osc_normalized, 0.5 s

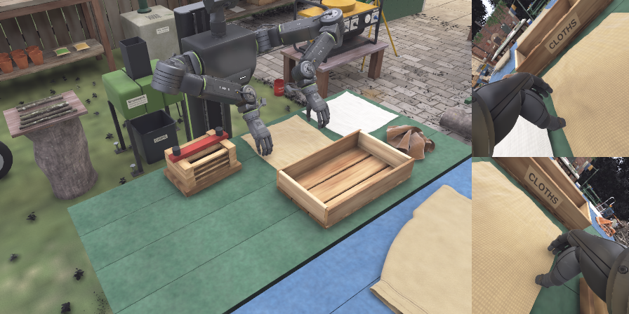R 471 -118 27, 0 0 -100, 100 -10 0, 53, tips 13 7 105, 18 72 105, 3 72 105, -10 72 102, -22 68 93. L 494 123 45, 0 0 -100, -100 9 0, 54, tips 13 -7 105, 18 -74 106, 4 -73 106, -10 -72 102, -23 -74 91. Base. Camera 1368 -839 858, -67 44 -60, 59 80 -6

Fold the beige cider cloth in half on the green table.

[-0.003, 0.000, -0.048, 0.000, 0.000, 0.000, -0.32, 0.000, 0.000, 0.000, 0.000, 0.000, 0.000, 0.000, 0.000, 0.000, 0.000, 0.000, 0.000, 0.000, 0.000, 0.000, 0.000, -0.002, -0.131, 0.000, 0.000, 0.000, -0.30, -0.003, 0.060, 0.006, 0.000, -0.020, -0.006, 0.000, -0.013, 0.003, 0.000, 0.000, 0.000, 0.000, 0.000, 0.000, 0.000, 0.000, 0.000]
